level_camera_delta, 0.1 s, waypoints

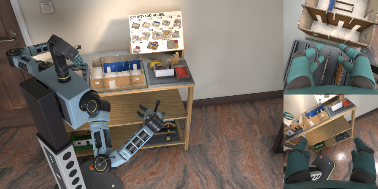R 7 1035 1055, -6 54 84, 94 32 -14, 112, tips 19 -66 131, 19 66 131, -19 66 131, -19 -66 131. L -492 1140 1701, 44 88 18, 36 1 -93, 36, tips 19 26 131, 19 -26 131, -19 -26 131, -19 26 131. Base. Camera 1307, -3 65 76, 100 4 0

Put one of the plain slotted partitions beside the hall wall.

R501501500i500500500m500500500 L449503499498522504501i500500500m500500500r500501500 B500500500
